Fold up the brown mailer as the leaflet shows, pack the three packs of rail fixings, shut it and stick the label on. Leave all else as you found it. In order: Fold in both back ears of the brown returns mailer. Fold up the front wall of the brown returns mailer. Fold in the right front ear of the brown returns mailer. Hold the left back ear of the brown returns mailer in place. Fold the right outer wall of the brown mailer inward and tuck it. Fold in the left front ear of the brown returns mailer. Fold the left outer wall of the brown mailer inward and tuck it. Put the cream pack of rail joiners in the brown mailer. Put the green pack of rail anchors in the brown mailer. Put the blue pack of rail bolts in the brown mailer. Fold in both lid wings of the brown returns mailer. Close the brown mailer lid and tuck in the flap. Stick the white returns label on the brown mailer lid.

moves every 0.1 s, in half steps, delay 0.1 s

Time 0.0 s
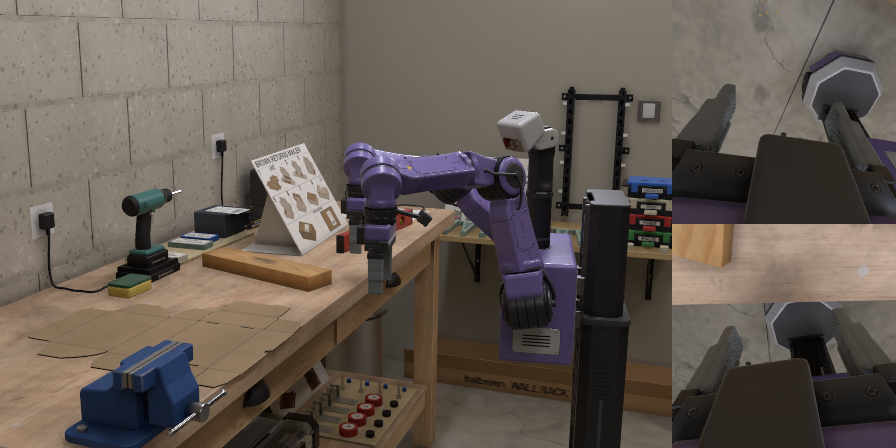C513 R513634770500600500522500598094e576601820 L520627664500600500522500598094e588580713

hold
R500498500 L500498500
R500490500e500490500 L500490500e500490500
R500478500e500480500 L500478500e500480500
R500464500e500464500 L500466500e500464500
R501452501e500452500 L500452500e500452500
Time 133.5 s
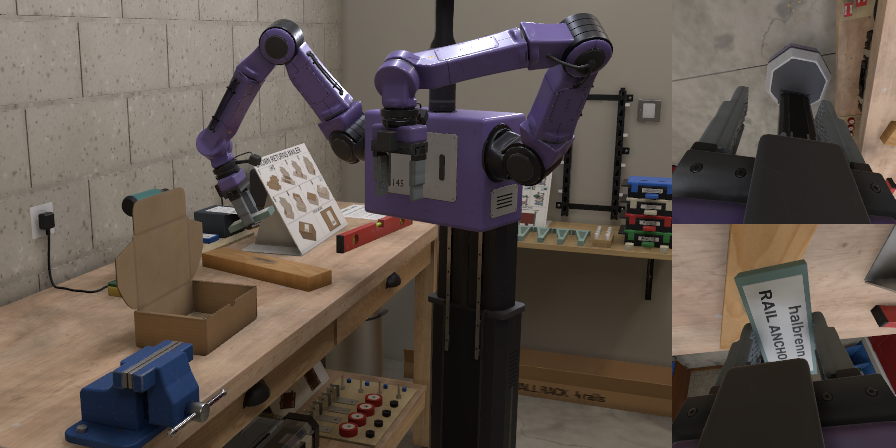C513 R446620786542591499509496600054e470503761 L527576636500600500426501568070e609507643

R555490323479456501500
R551492322479454501500
R544492320479454504500
R540492319479452504500e541490465
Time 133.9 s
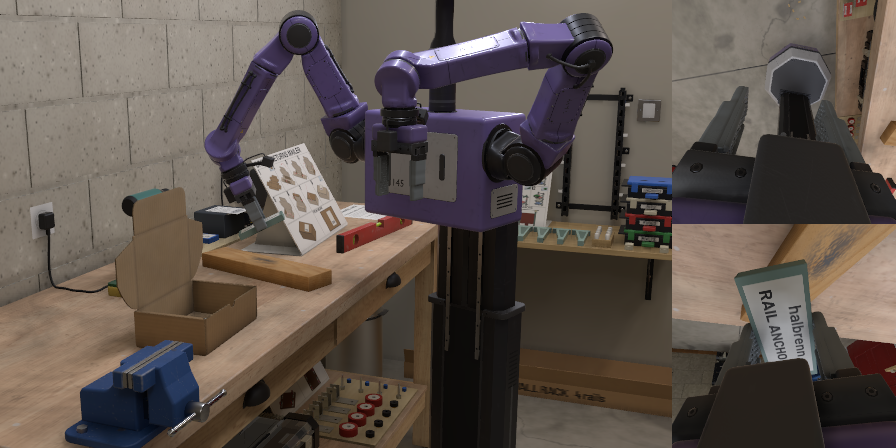C513 R454618760542591500487506599054e480499755 L527576636500600500426500568070e609507643

R531494319479452507500e533496462
R523494316479450510500
R513496315479448513500
R503496313480446514500
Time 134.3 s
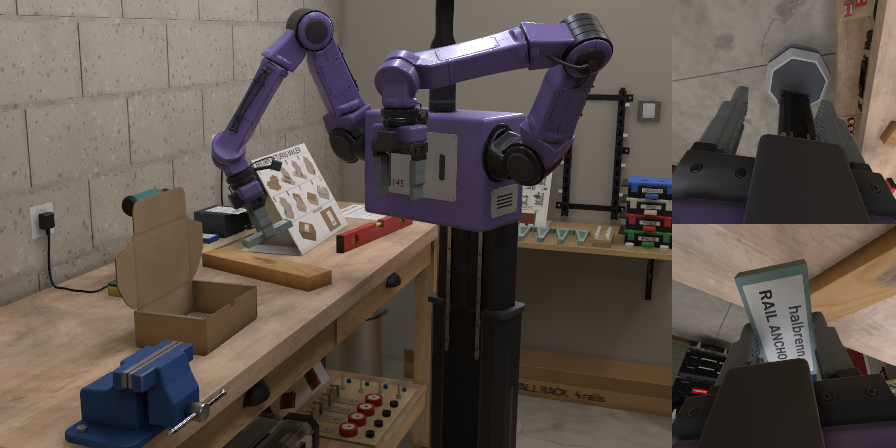C513 R458618737539592501466513593054e483499751 L527576636500600500426500568070e609507643

R487496315480444517500
R473498315482442518500
R455500319483442523500e493542422
R438502322483440525500e490552417
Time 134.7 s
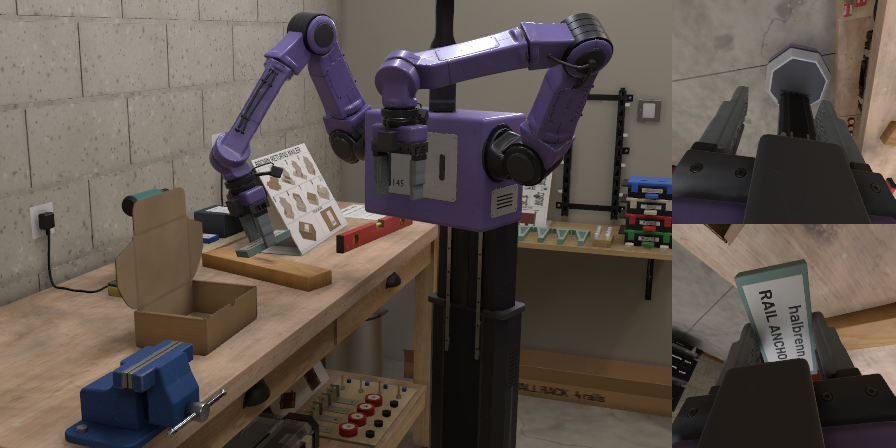C513 R456617707530595503437517576054e484504739 L527576636500600500426500568070e609507643

R419506329484440530500
R405508337486442531500
R400514357487448533500
R402520380489454531500
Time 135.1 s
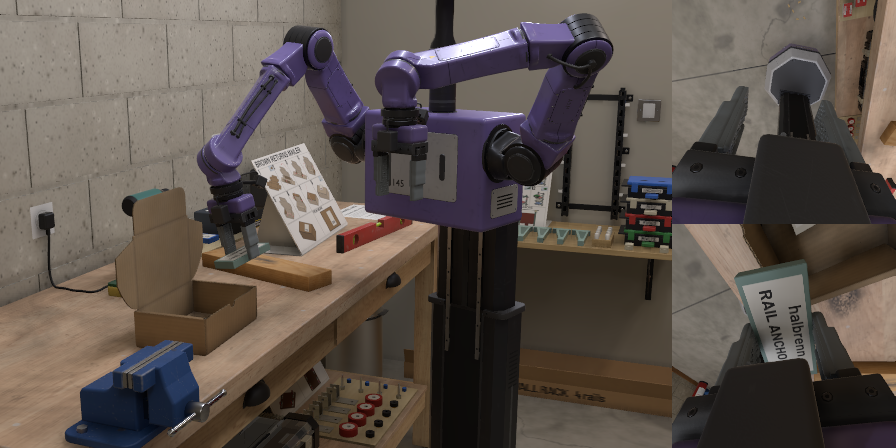C513 R445618682515599504415511552054e481513727 L527576635500600500426500568070e610507643

R418526412492464525500
R436530439494474520500
R460524463
R479514482496492507500
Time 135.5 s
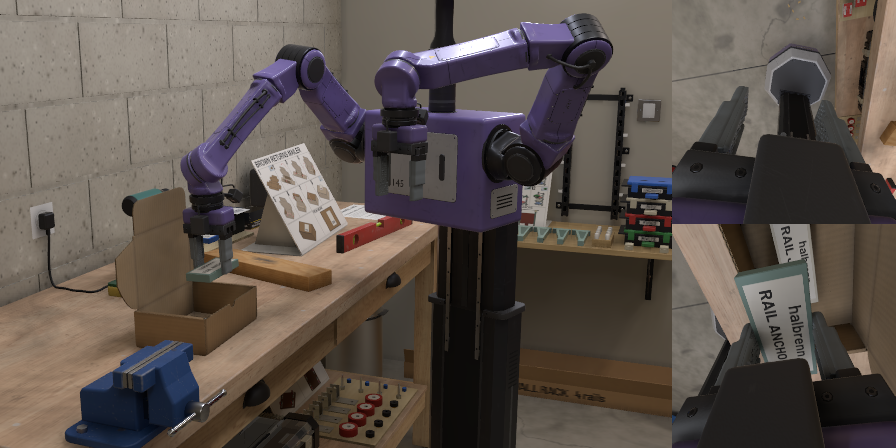C513 R433622669502600501407502536054e478522720 L527576635500600500426500568070e610507643

R492506492
hold
hold
hold
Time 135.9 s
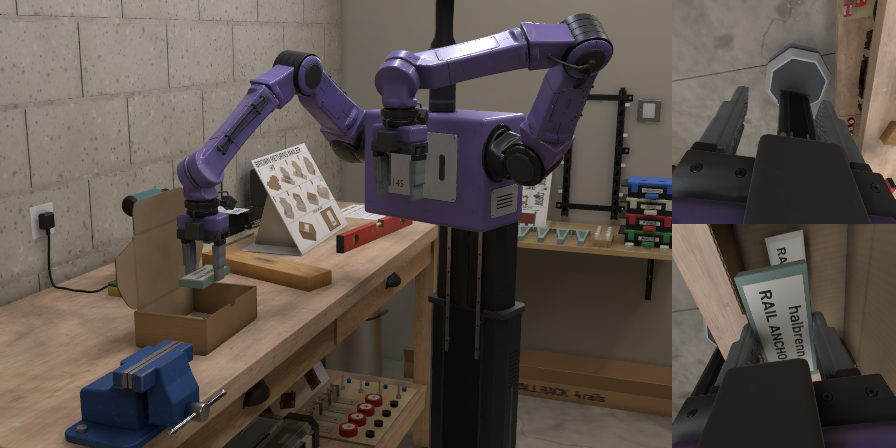C513 R431623667500600500406500533054e477522720 L527576636500600500426500568070e609507643

R492524503
R484550504
R482586507
R483610506
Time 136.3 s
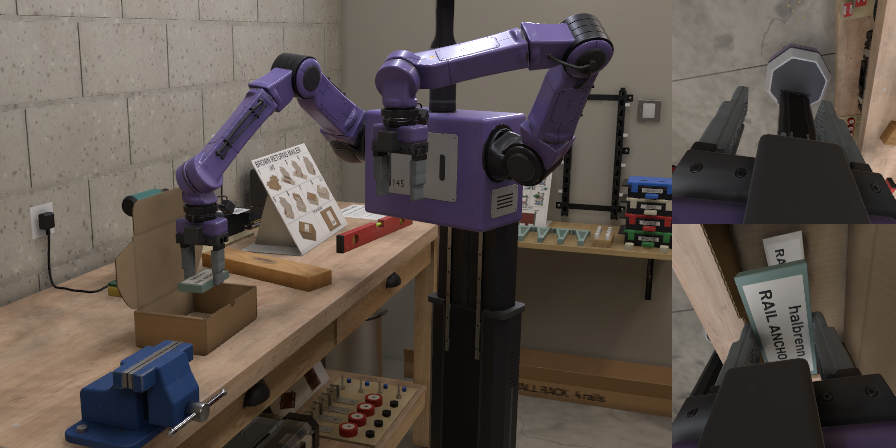C513 R429629668500600500406500533054e475526719 L527576636500600500426500568070e609507643

R490616504
R494606503
R499580501
R501556501
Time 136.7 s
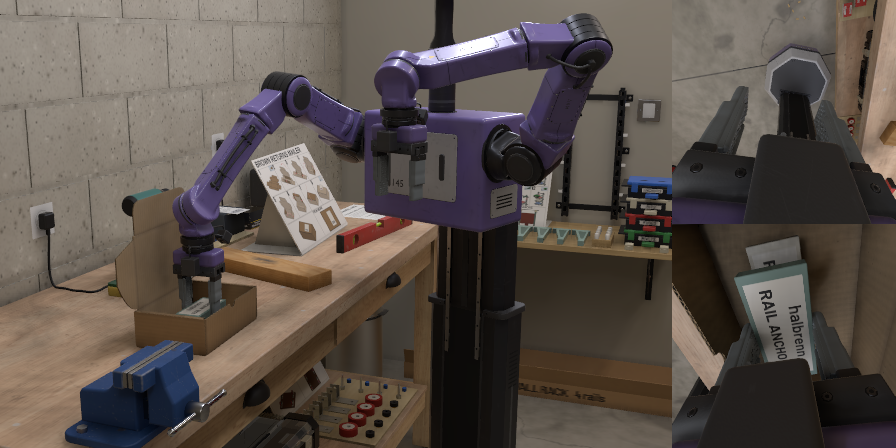C513 R428645668501600500406501533054e471536716 L527576635500600500426500568070e610507643

R500532500
R501516501500500500516
hold
hold
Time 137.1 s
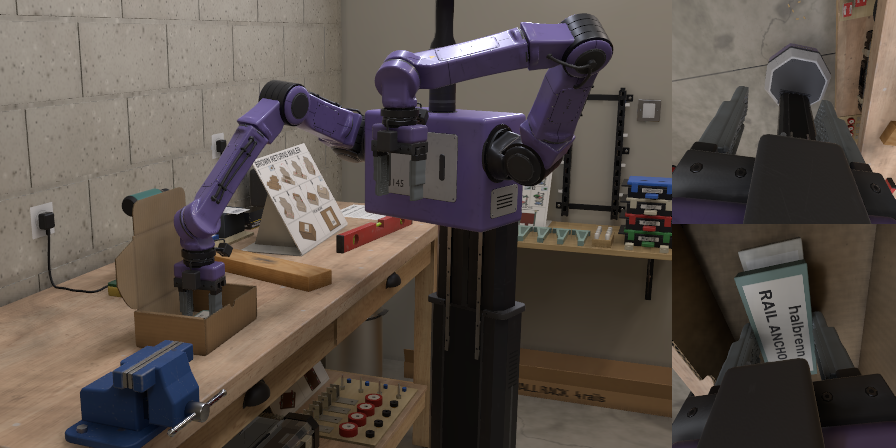C513 R428649668500600500406500533068e470538715 L527576636500600500426500568070e609507643

hold
R500496500
R501476499
R504450499
R506410497
R513382501500502500500e537422520
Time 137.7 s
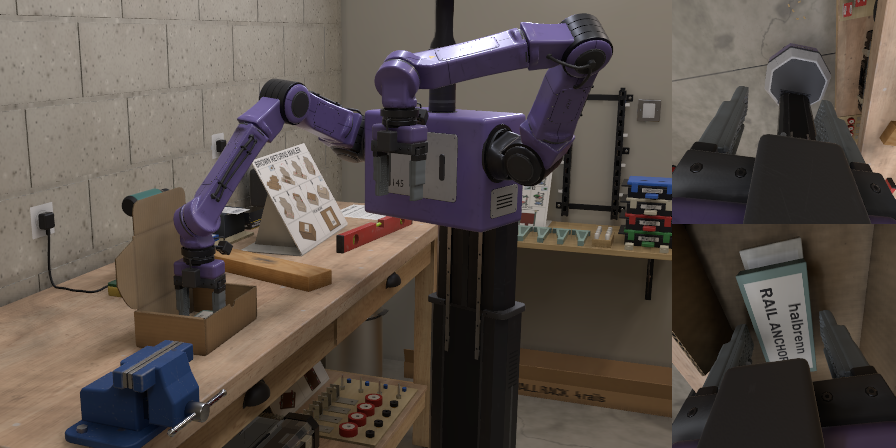C513 R428645668500600500406500533070e471534716 L527576636500600500426500568070e609507643

R533374524504514499500e551408528
R558388555508528494500e562400534
R581422595513546490500e568404540
R593454627517558486497
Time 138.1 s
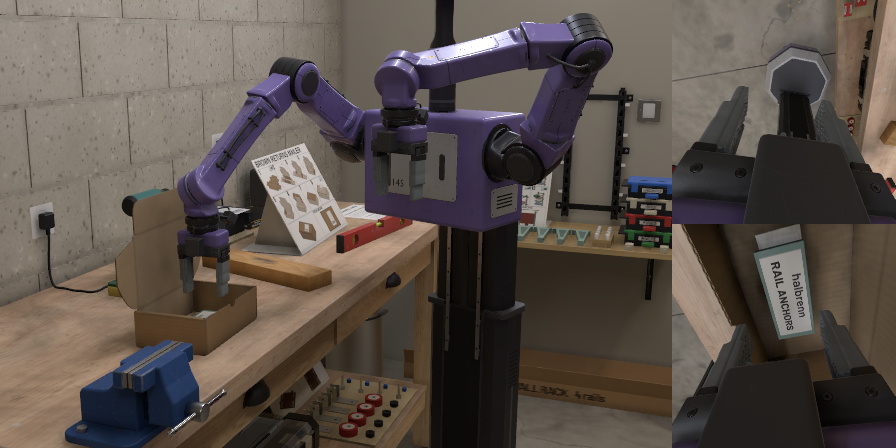C513 R433628672501600501408500540070e479520721 L527576635500600500426500568070e609507643

R593480653520566486500
R585494667523570486500
R569500677523568489500
R555500682524566490500
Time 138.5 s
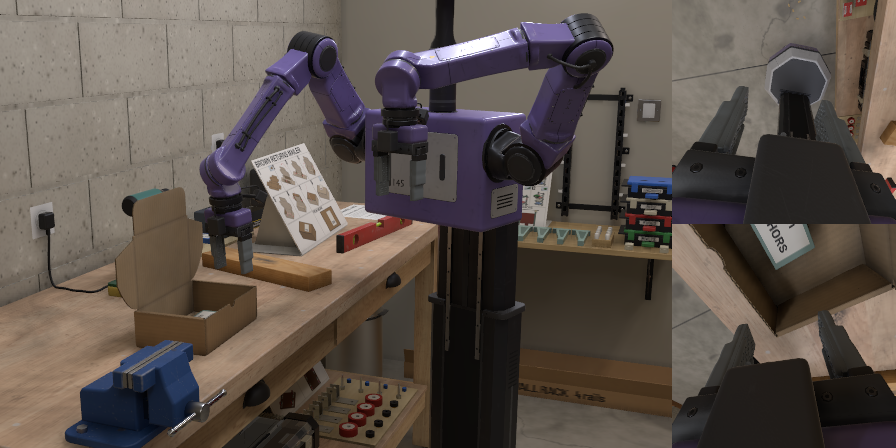C513 R446624693509599508426501567067e488509727 L527576636500600500426500568070e609507642

R538498688524562493500
R523496689523558494500e517470537
R506492690523554497500
R492488690521550499500
